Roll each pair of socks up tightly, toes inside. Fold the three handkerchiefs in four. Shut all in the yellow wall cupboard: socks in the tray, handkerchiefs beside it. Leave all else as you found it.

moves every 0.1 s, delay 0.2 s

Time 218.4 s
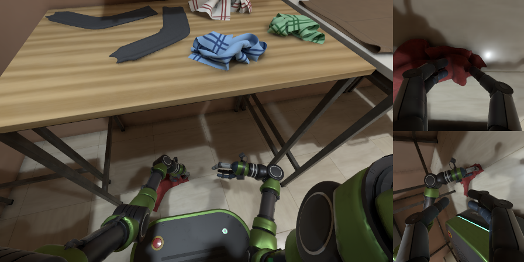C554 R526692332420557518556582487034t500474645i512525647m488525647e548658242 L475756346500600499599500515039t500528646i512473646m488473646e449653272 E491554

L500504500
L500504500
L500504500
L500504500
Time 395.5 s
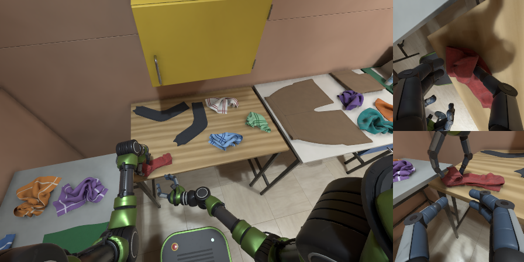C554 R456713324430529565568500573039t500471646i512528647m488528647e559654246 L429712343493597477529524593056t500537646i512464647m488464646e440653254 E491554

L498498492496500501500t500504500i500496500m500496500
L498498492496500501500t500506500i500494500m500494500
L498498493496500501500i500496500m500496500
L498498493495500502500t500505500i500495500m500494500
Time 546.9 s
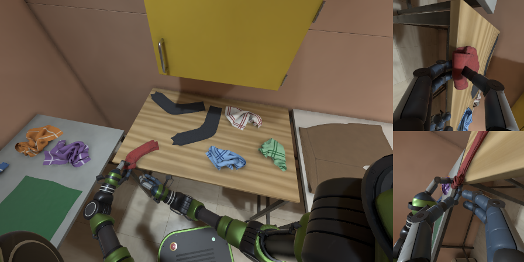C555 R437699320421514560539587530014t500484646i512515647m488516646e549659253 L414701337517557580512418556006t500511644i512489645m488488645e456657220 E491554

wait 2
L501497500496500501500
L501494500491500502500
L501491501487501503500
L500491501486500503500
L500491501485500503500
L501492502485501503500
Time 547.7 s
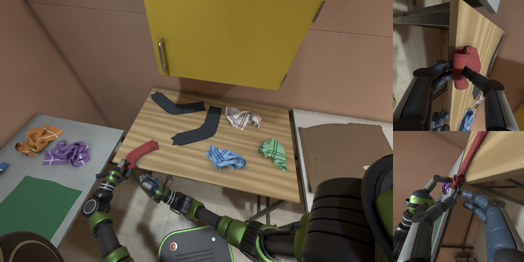C555 R437699320421514560539587530014t500484646i512515647m488516646e549659253 L414700337516564575514423562006t500511644i512489645m488488645e456657219 E491554

L501492502484501504500
L501493503484502504500
L500493504483502505500
L501494505482503505500
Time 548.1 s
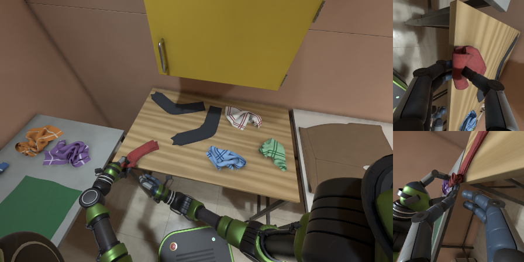C555 R437699320421514560539587530014t500484646i512515647m488516646e549659253 L414698337515576563517435574006t500511643i512489645m488488645e454657220 E491554

L501494506482503505500
L501494506481503505500t500494498
L502495506481502505500
L502496506481502505500
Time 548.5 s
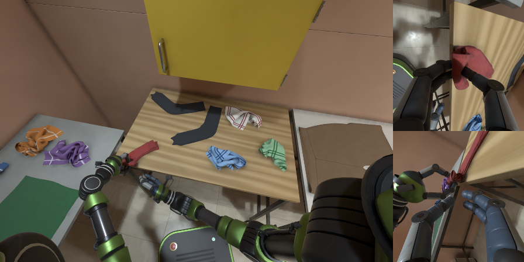C555 R437699320421514560539587530014t500484646i512515647m488516646e549659253 L414697339511588546522452585006t500511643i512489645m488488645e449658225 E491554

L502496506481503505500t500494498
L502496506481504506500
L502496507481504506500i500506498m500506498
L502497507481504507500
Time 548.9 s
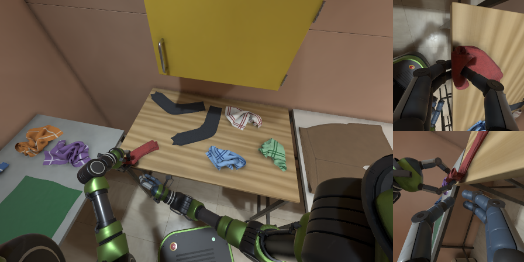C555 R437699320421514560539587530014t500484646i512515647m488516646e549659253 L414696340507596526527473592005t500510643i512488645m488488646e444659233 E491554

L502497507481505507500t500494498
L503498507481505507500
L503498507481505507500
L503498507481504507500
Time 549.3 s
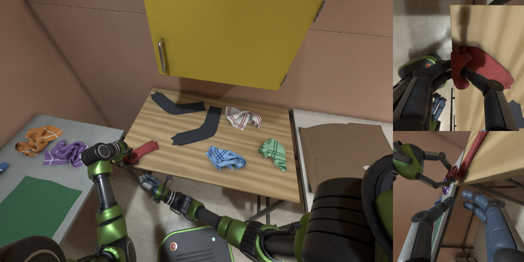C555 R437699320421514560539587530014t500484646i512515647m488516646e549659253 L415695342500600504533496594005t500510643i512488646m488488646e439659244 E491554

L503498506481504507500
L503499506481504507500
L503499506482505508500
L503500506483505508500
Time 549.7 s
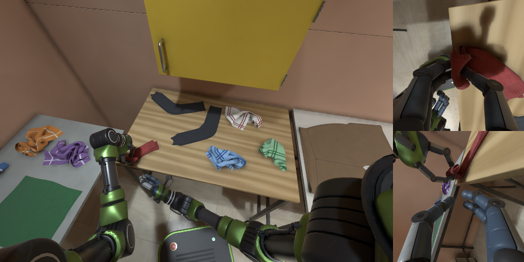C555 R437699320421514560539587530014t500484646i512515647m488516646e549659253 L415695344492598483537519591005t500510643i512488646m488488646e437656257 E491554

L503499506484505508500
L503500505484505508500
L503500505484505509500
L503501504484504509500
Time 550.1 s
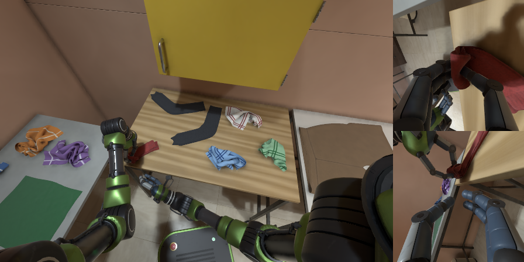C555 R437699320421514560539587530014t500484646i512515647m488516646e549659253 L416695346482592464539540583005t500510643i512488646m488488646e436653268 E491554

L503501504485504508500
L503501504486504508500
L502501504486504507500
L502502504487504507500
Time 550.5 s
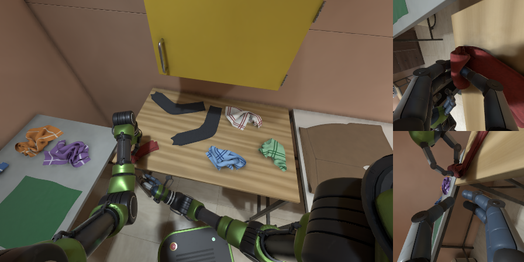C555 R437699320421514560539587530014t500484646i512515647m488516646e549659253 L416695347472581449538558572005t500510643i512488646m488488646e437648277 E491554

L502502503488504507500
L503502503489503506500
L502501502492502504500
L501500501496501502500
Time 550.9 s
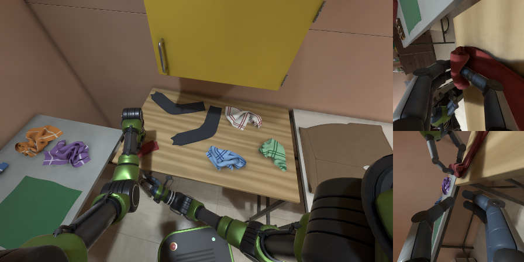C555 R437699320421514560539587530014t500484646i512515647m488516646e549659253 L416696348463570439536572560005t500509643i512488646m488488646e439644285 E491554

hold
hold
hold
L501498499506500497500
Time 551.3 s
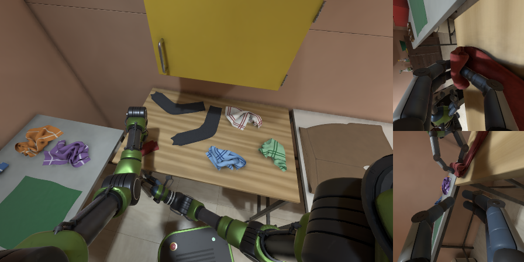C555 R437699320421514560539587530014t500484646i512515647m488516646e549659252 L417696349459564435534577554005t500509643i512488646m488488646e439641289 E491554

L501497500511500493500
L501496500516500490500
R500499499 L500496500517500489500
L501496499517500489500t500497499i500505498m500505498
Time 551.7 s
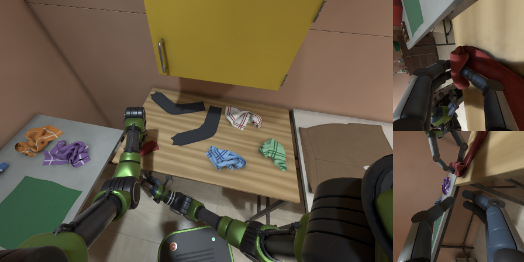C555 R437699320421514560539587530014t500484646i512515647m488516646e549659252 L417696349462570440537571560005t500509643i512488646m488488646e439643287 E491554

L501496500517500490500t500503501i500500499m500500499
L501496500517500490500t500506502i500497501m500497501
L501496501517500490500t500509502i500494501m500495501
L501497501515500490500t500508502m500495501
